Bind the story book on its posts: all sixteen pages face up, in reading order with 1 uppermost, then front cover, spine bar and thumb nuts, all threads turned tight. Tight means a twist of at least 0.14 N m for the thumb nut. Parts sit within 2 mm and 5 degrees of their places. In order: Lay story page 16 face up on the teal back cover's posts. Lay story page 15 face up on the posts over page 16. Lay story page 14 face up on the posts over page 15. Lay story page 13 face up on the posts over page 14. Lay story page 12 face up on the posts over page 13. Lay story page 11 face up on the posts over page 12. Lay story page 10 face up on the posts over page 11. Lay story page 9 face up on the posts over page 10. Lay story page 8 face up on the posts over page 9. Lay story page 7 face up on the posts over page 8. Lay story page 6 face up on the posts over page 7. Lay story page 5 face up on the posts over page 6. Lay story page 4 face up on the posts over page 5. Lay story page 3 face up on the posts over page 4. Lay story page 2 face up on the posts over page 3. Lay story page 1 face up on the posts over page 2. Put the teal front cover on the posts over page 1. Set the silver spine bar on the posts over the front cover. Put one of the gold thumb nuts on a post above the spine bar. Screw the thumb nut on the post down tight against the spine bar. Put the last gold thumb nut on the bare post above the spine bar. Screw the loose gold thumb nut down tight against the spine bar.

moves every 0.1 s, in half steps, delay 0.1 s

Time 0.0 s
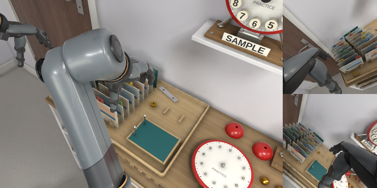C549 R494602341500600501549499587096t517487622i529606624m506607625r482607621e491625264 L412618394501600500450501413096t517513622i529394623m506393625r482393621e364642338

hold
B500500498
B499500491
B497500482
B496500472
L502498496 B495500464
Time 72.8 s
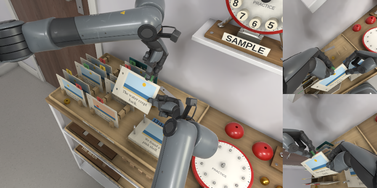C549 R513633360417518554555547569000t516542623i524556624m506555624r487540559e497632237 L509619373472588460449452429000t517462624i524447625m506447625r486457556e421582362

Rt506531484r500501498 L506482508t500501500i500498500m500498500
L506468518t500505500i501491501m500494500r500501502
R505502494492500503500 L485472531505500496500t500506500i501493500m500493500r500501505
R509504489487502507500 L457488543511500492500t500504500m500495500r500501505e443512551
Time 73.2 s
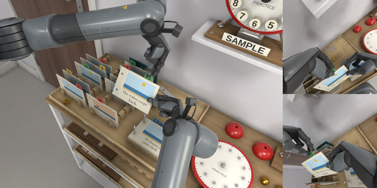C549 R513633360417518554555547569000t516542623i524556624m506555624r487542557e497632237 L510616374472587460449452429004t517464624i524443625m506444625r486457557e423579361

R511506485481502508500 L433508551516500488500i500499499r500501505
R512506482477502512500 L417522552518500487500r500501505
R516508478471502514500 L411528552516500488500r500501504
R521510475469502515500 L415528549516500488500r500501503
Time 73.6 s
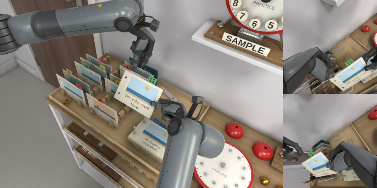C549 R515634357417519552552560561000t516542623i524556624m506555624r487542556e500630236 L498617385480593471446464424013t517468624i525438625m506439625r487459563e405586373

R525508472469502515500 L418528547519500489500
R522508472469502515500 L415530546519500489500
R520508473469502515500 L413528548516500488500r500500501e389520513
R521510475467502516500 L415528549516500488500e389510506
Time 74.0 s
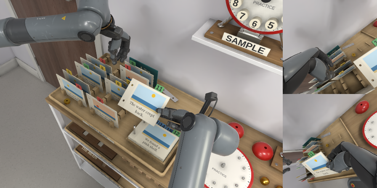C549 R520636350415521548544580541000t516542623i524556624m506555624r487542556e506624237 L477624398490598486443482420013t517468624i525438625m506439625r487460566e375595381

R521512475467502516500 L415530549518500487500e390506498
R521518475469502515500 L416530548518500487500
R520528473469502515500 L416530548517500490500
R521534475472502515500 L420532546517500490500
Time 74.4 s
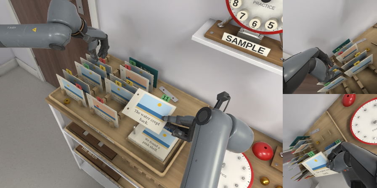C549 R524639345414522545535591522000t516542623i524556624m506555624r487542556e509620240 L461630408499600497442497418013t517468624i525438625m506439625r487460567e357596380

R519538479475502513500 L437538536513500491500
R514538482478502511500 L456544524508500494500
R509534486483502507500 L478542514505500496500
R507526490489500505500 L492534506
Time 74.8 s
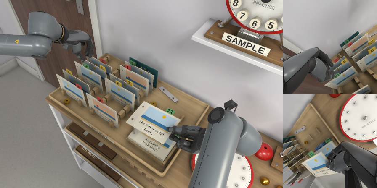C549 R528647340412521543525597503000t516542623i524556624m506555624r487542556e510617244 L447638416505600507442509419013t517468624i525438625m506439625r487460567e340596375

R504512495 L498520501
hold
hold
R500500500
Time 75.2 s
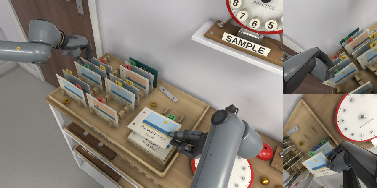C549 R529650339411521542522597499000t516542623i524556624m506555624r487542556e510617245 L446643417506599508443510419013t517468624i525438625m506439625r487460567e339597374

hold
R503504500498498501500
R503508500497498502500
R501506502
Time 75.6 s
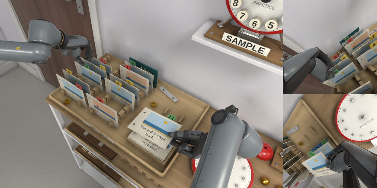C549 R530651339411521541522598498000t516542623i524556624m506555624r487542556e511616246 L446643417506599508443510419013t517468624i525438625m506439625r487460567e339597374

R501504502
hold
hold
hold
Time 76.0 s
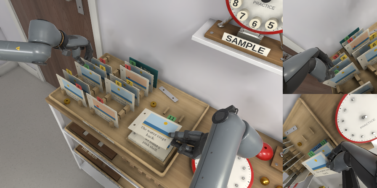C549 R530652339411521540522598497000t516542623i524556624m506555624r487542556e511616247 L446643417506599508443510419013t517468624i525438625m506439625r487460567e339597374

R499494498500498500500
R499490498
R500496500
R500504500t506531484i499482492m500486493r500501500
hold
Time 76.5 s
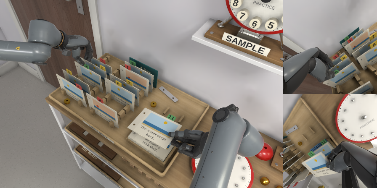C549 R530651339411521540522598498000t516542623i524556624m506555624r487542556e511616247 L446643417506599508443510419013t517468624i525438625m506439625r487460567e339597374

hold
hold
R500506497500500503500 L497510500
R500512497500498503500 L497520500
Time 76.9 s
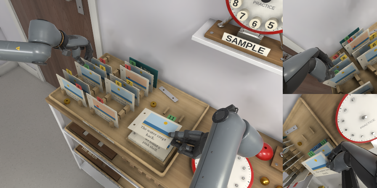C549 R530652339411521540522598498000t516542623i524556624m506555624r486543556e511616247 L446643417506599508443510419013t517468624i525438625m506439625r487460567e339597374

R500516500 L500528500
R500518500 L500530500t500496500i500503500m500503500
R500518500 L500522500t500494500i499506500m500505500
R500518500 L500510500t500494500m500505500
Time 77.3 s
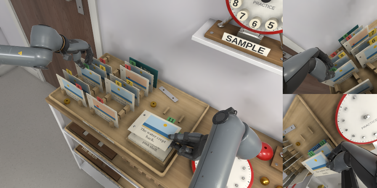C549 R530655339410520539520598498000t516542623i524556624m506555624r486543556e510616248 L446648417506599508443510419012t517468624i525439625m506439625r487460567e339600373

R500518500 L500504500t500494500i499506500m500505500
R499518498 Lt500494500i499506500m500505500
R497512500 Lt501493498i500504499m500503499
R500504500 Lt503482492i499509495m500508495r500500497
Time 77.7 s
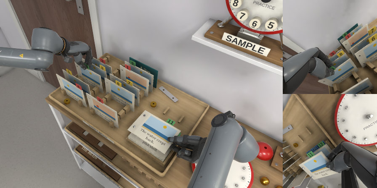C549 R530659339410519539520598498000t516542623i524556624m506555624r486543556e509617249 L446650417506599508443510419000t516462625i524446626m506445625r487460567e340601373

Lt504470485i499514493m500513492
Lt505468483i499516492m500514491r500500497
Rt505524489i499486494m500489494 L500494500i499517492m500515491r500500497
R500500500499500498500t502508497i500495498m500496498 L500478500t505470485m500515492r500500497
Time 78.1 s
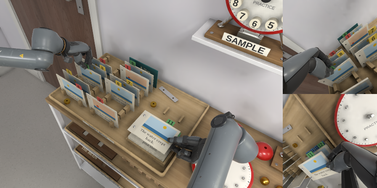C549 R530659339410520539520598498000t516542623i524556624m506555625r486543556e509617249 L446650417506599508443510419000t516459623i524446624m506446624r487460564e340601373

R500502500498500497500t500499500i500501500m500501500 L500458500r500500497e499474508
R498504501495500494500t500499500i500501500m500501500 L501438502498500501500r500500497
R497506500494500492500t500499500i500502500m500502500 L505424506495500504500
R494506499494500492500t500498500i500502500m500502500 L509412513489500508500r500499497
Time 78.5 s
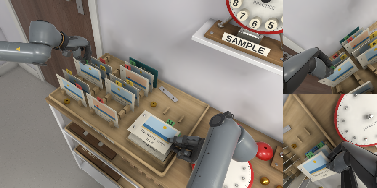C549 R530660339410523538523597496001t516540623i524558625m506557625r486543556e509617249 L446642417506600508443510419000t516459623i524446624m506446624r487460560e339596374

R493506497493500490500t500493500i501505500m500505500r500499502 L514406517484500512500
R496504498491500487500t500491500i501505500m500505500r500499505 L526406508482500513500
R502504496488500484500t500494500i500503500r500497506 L541418492481500514500r500499499
R508506494485500479500i500499500m500501500r500498506 L558452468482500513500
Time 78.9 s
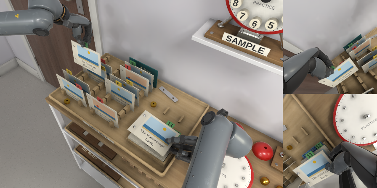C549 R529662339413532537530595490010t516535623i525562625m506562625r487542558e510617248 L449622419498600497442497418000t516459623i524446624m506446624r487459558e348589379

R515508489484500477500i500499500r500499505 L573486447484500512500
R518504487488500479500i500499500m500499499r500500504 L582504439485500511500e590498509
R518498487492500486500t501497500i500502500m500501499 L582506439487500509500
R513482491504498492500 L579506438487500509500
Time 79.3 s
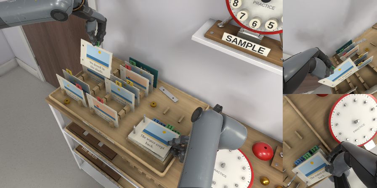C549 R532664337419549533545587480014t516532623i525562625m506563625r487540565e511616247 L464616409489598484443481420000t516459623i524446624m506446624r487458557e367587383

R508466497515496494500 L578508437485500511500
R506452501524496495500e507494465 L580506437485500511500
R507440503531494495500 L580506437484500509500
R505438504535492494500 L579506438486500508500
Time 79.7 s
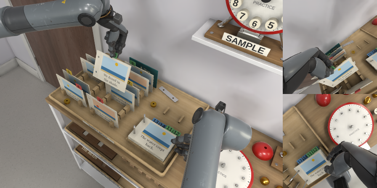C549 R534657336421551536550586489018t517529623i525564625m506564624r487540566e512615241 L481618395481595474445467423000t516459623i524446624m506446624r487458557e388587380

R501442509535492494500 L573506440487500509500
R494450516536494496500 L564504449489500508500
R488462521536494496500 L554506459492500506500
R478474528535494494500 L539504469492500503500
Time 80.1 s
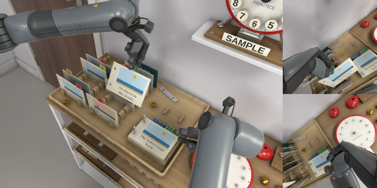C549 R534643339421542545554582518018t517529623i525564625m506564624r487540566e511617233 L498619381473589463449455427000t516459623i524446624m506446624r487458557e410584370

R473480534535494494500 L525502480
R468482538535492494500 L511500492498500501500
R470482537535494494500 L505500496
R471484535535494494500
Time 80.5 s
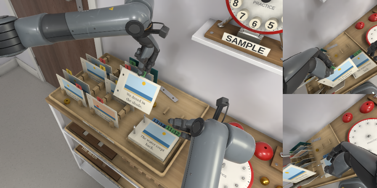C549 R529639345421534550556573539018t517529623i525564625m506564624r487540566e507621232 L503620377472588461449452429000t516459623i524446624m506446624r487458557e415583368

R470484534535494494500
R471484535535494494500
R475486533533494494500
R479490525524496495500
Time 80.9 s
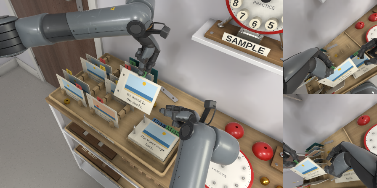C549 R523635353420524554557557559018t517529623i525564625m506564624r487540566e502627233 L503619377472588461449452429000t516459623i524446624m506446624r487458557e415583367

R487494517516498498500
R493496507510500500500
R498498501
hold
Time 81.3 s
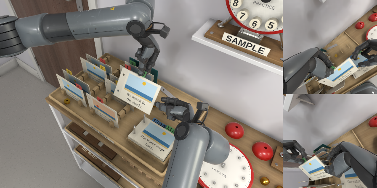C549 R520633357419519556557547567018t517529623i525564625m506564624r487540566e499631235 L503620377472588461449452429000t516459623i524446624m506446624r487458557e415583367

hold
R490498503500496500500
R479498505501492502500t500503500i500497500m500498500
R477500509t500505500i499494500m500496500
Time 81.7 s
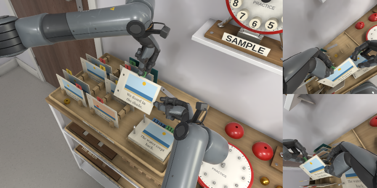C549 R518633357418518554556547569018t517529623i525564625m506564624r487540566e499630235 L503620377472588461449452429000t516459623i524446624m506446624r487458557e415583367

R479500512
R483498510t500505500i499494499m500496500
R487500507t500504500i499494499m500496500
R494500505t500504500i499495500m500496500
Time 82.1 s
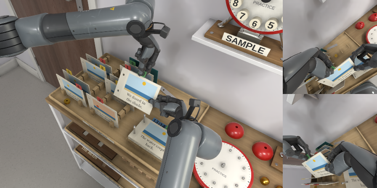C549 R514633360417518553554547570005t517535624i524556624m506559624r487540566e498631237 L503619377472588461449452429000t516459623i524446624m506446624r487458557e415583367

R495500504t500504500i500496500m500496500
Rt500501500i500501500m500496500
Rt500499500m500496501
Rt500506498i500495499m500499499
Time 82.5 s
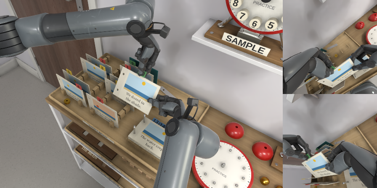C549 R514633360417518553555547569001t517537624i524555625m506554624r487540566e498631237 L503619377472588461449452429000t516459623i524446624m506446624r487458557e415583367

Rt502519493i499488496m500494496r500500498
R498500501t504530486i499483493m500489492r500500497
Rt505531484i499482491m500487492
Rt505530485r500500497 Lt505477490i499513495m500512494
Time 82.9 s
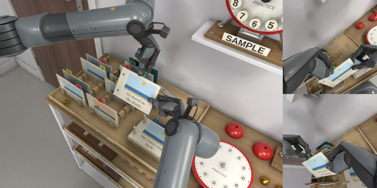C549 R513633360417518553555547569000t517540623i524554625m506553623r487540564e498631237 L503619377472588461449452429000t516459623i524446624m506446624r487458557e415583367

Rr500500497 Lt501492497i500504498m500504498
L500498500t500501500i500499500m500499500
Rm500488493r500500497 Lt500501500i500499500
L501496502t500501500i500498500m500498500
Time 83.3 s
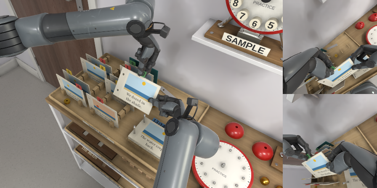C549 R513633360417518553555547569000t517540623i524554625m506553623r487540561e498631237 L503619377472588461449452429000t516461623i524444625m506445624r487458557e415583367

L504480509t500501500i500498500m500498500
R500500497i498481491r500501498 L508466521502500499500t500505500i501495500m500494500r500501501
R503502493494500502500 L503478545510500493500t500506500r500501505
R509504489486502505500 L491504566519500486500
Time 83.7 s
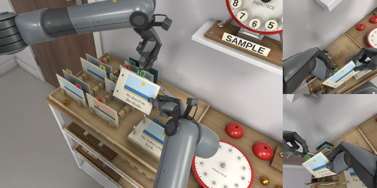C549 R513633360417518553554547569000t517540623i524554625m506553623r487541558e498631237 L505615381473588462449453428007t516464623i525441625m506441624r487458558e416580366

R512504486480502510500m500488494r500501499 L478528582526500481500m500499500r500501506e442520539
R514506482475502513500 L471542590529500479500t501501500r500501505
R518508477473502514500 L468548589531500478500r500501504
R520508473471502514500 L470550585531500478500
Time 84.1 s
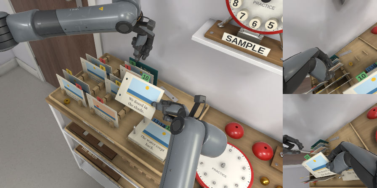C549 R516634357416519551551562560000t517540623i524554625m506553623r487542557e501629236 L500622399486597481444476421012t517468623i525439625m506439624r487460565e406583373

R522508472467502516500 L470550585531500478500r500500501
R520508473467502516500 L472550581529500479500
R518510474469502515500 L476556566523500484500
R521510475469502515500 L484556546516500488500
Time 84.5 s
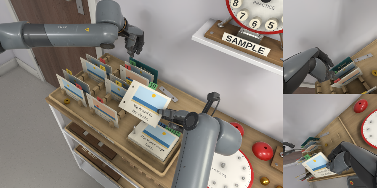C549 R521636350415521548543580542000t517540623i524554625m506553623r487542557e506624237 L495633418502600502442503419012t517468623i525439625m506439624r487460566e392592378

R523514474467502516500 L492548526510500493500
R522518472467502516500 L497536510
R520526473469502515500 L498522501
R518534474471502514500
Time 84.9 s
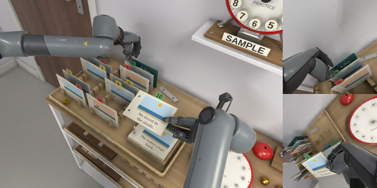C549 R526641344413522544532593517000t517540623i524554625m506553623r487542557e510618240 L494643424506599508442510419012t517468623i525439625m506439624r487460566e387598377

R516538478475502513500 L500500500
R514538482478500511500
R509532486483500507500
R506522491489500505500
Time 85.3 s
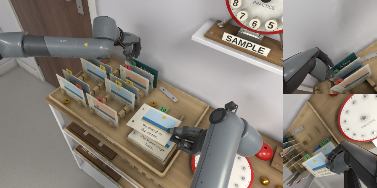C549 R529649340411521541523597501000t517540623i524554625m506553623r487542557e511616244 L494643424506599508442510419012t517468623i525439625m506439624r487460566e388598377

R502512496494500502500
hold
hold
hold
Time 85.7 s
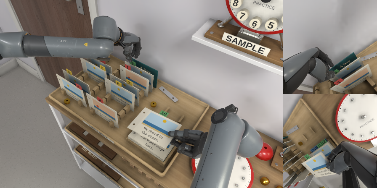C549 R529650339411521541522597498000t517540623i524554625m506553623r487542557e511616245 L494643424506599508442510419012t517468623i525439625m506439624r487460566e388598377

R502506499
R502512499500502503500
R500510500
hold
hold
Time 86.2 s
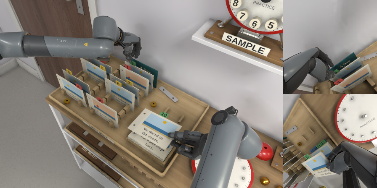C549 R530652339411520541521598498000t517540623i524554625m506553623r487542557e511616246 L494643424506599508442510419012t517468623i525439625m506439624r487460566e388598377

hold
R500504500i498480490m500489494r500501499 L500510500e498498501
R500510500500498500500 L500522500e502502499
R498514501 L501528502
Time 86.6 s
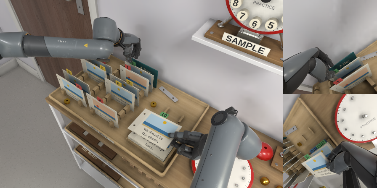C549 R530653339411520541521598498000t517540623i524554625m506553624r486542557e511616246 L493644424506600508442510419012t517468623i525439625m506439624r487460566e388598377

R498516501 L500530500t500498500i500503500m500502500
R500520500 L498522501t500495500i500505500m500505500
R500520500 L500510500i499505500
R500518500 L500504500t500496500i499506500m500505500
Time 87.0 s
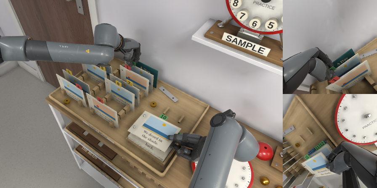C549 R530657339411520541521598498000t517540623i524554624m506553624r486543556e510617247 L494649424506599508442510419007t517465624i524442625m506442625r487460566e388600376

R499516498 Lt500496500i499506500m500505500
R499510498 Lt500496500m500505500
Lt500495499i500504499m500502499
Lt502483493i499509496m500507496r500500498
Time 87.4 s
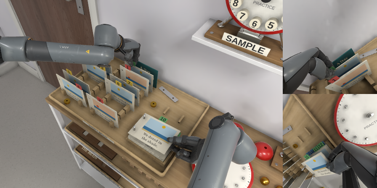C549 R530660339411520541521598498000t517540623i524554624m506553624r486543556e510617248 L494650424506599508442510419000t517463624i524447626m506446625r487460566e388600376

Lt504471486i499515493m500512492r500500497
Rt504522490i499485493m500492496 L500496500t505469484i499517492m500514492
R498500501499500498500t501508497i500495498m500497499 L499478498t505469484i498518491m500515491r500500497
R497500500498500494500t500499500i500501500m500501500 L499456498m500514492r500500497
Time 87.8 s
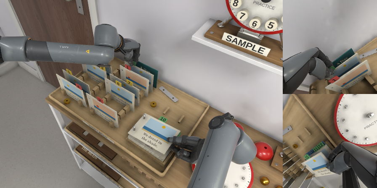C549 R530660339411521541522598498000t517540623i524554624m506553624r486543556e510617248 L494649424506600508442510419000t517460623i524447625m506447624r487460563e388600376

R497502500496500491500t500499500i500501500m500501500 L500436500
R494504499494500492500t500499500i500502500m500502500 L500420500t505470485r500500497
R496502501495500494500t500498500i500502500m500502500 L500406500e498456514
R497502500495500494500t500495500i501506500m500506500r500499502 L499400498
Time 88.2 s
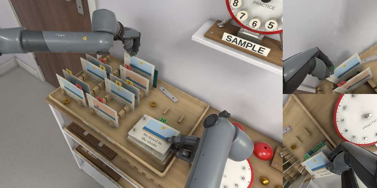C549 R529661339412527540527596495001t516538623i524556625m506555624r486543556e510617247 L494634424506599508442510419000t517460623i524447625m506447624r487460560e388596378

R500502497492500489500t500494500i501506499r500499505 L502408482494498505500r500499498
R502502496487500482500t500496501i500504500r500497507 L505422462487498509500
R508506494485500479500r500498507 L510456439479500515500
R513508491484500477500r500499505 L511492423472500520500r500499499
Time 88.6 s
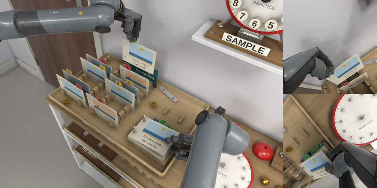C549 R529662339416539537537592487013t516532623i525562624m506561624r487541562e510617246 L494616418501600502443502418000t517460623i524447625m506447624r487459558e390587380

R518504487486500481500r500500503 L510508419471500521500
R519498486492500486500t500498500i500502500m500503501r500500502 L510512419471500521500
R514484492503498490500 L510510419470500519500e543488484
R508468497515496494500e508492474 L510510421471500518500
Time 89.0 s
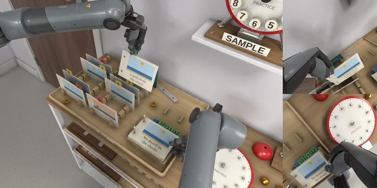C549 R534662336422552534549585482016t516531624i525563625m506563625r487540566e512615244 L496618397484596477445472422000t517460623i524447625m506447624r487458557e401584376

R506452501525494497500m500501500 L509506430476500518500
R507442503531494495500 L507506441479500515500
R506438505535494494500 L506504456485500511500
R501442509535492494500 L502504472490500507500
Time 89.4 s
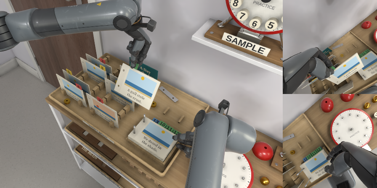C549 R535650337422547542553585503017t516530624i525564625m506564625r487540567e513614236 L497619383474589463449454427000t517460623i524447625m506447624r487458557e408583372

R493452515534492495500 L501502487
R486462522534492495500 L500502497497500502500
R478474528535494494500
R473480532535494494500 L500500500
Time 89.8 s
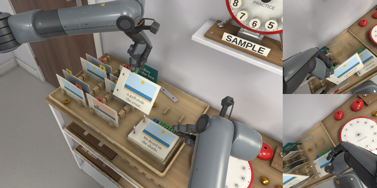C549 R533641341422540548556579524017t516530624i525564625m506564625r487540567e511616232 L497620381472587460450451429000t517460623i524447625m506447624r487458557e409583372

R470484534535494494500
R471484535535494494500
R471484535535492494500
R471482535535492494500
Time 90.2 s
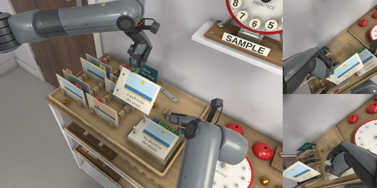C549 R527637348421531553558567547017t516530624i525564625m506564625r487540567e507622231 L497620381472587460450451429000t517460623i524447625m506447624r487458557e409583372

R472484533533494494500
R475486530531496495500
R479488525525496497500
R486492518516496498500
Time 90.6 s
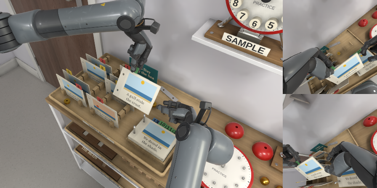C549 R521633356419520556557549565017t516530624i525564625m506564625r487540567e501629234 L497620381472587460450451429000t517460623i524447625m506447624r487458557e409583372

R494496509509498499500
hold
R499502498
hold
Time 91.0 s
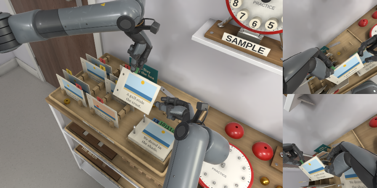C549 R520633357419519556557546568017t516530624i525564625m506564625r487540567e500629234 L497620381472587460450451429000t517460623i524447625m506447624r487458557e409583372

hold
hold
R487500502499498506500
R476500505499496508500t501504500i500497500m500497500
R474500509t501506500i499494500m500495500
